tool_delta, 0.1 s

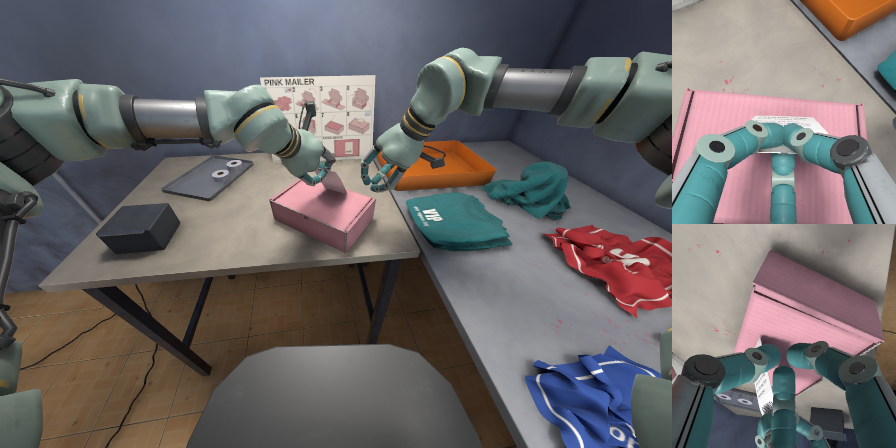R 90 286 468, -37 90 24, -61 -4 -79, 8, tips 0 -12 146, 10 5 147, -10 6 147. L -31 272 503, 39 68 62, 90 -42 -10, 0, tips 0 5 147, 6 -3 145, -7 -5 144. Base. Camera 1291, 0 67 74, 100 0 0

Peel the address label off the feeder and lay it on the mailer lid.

R500500500500500500501t500500500i500500500m500501500 L493506500500500500500t500488493i488507492m510506494 B500500500
